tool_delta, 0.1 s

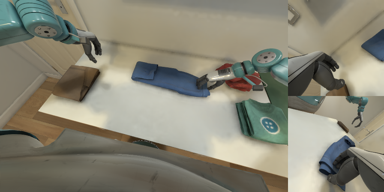R 324 436 283, -5 100 1, -98 -5 21, 32, tips 16 23 124, 21 70 125, 4 69 125. L -222 310 375, 0 100 0, -12 0 -99, 37, tips 15 -21 124, 21 -72 125, 4 -73 125. Base. Head 12 62. Camera 453, 0 88 47, 100 0 0

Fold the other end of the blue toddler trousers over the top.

R500503502500500500491t500505500i500495500m500495500 L500500500500500500499t500500500i500500500m500499501 B500500500
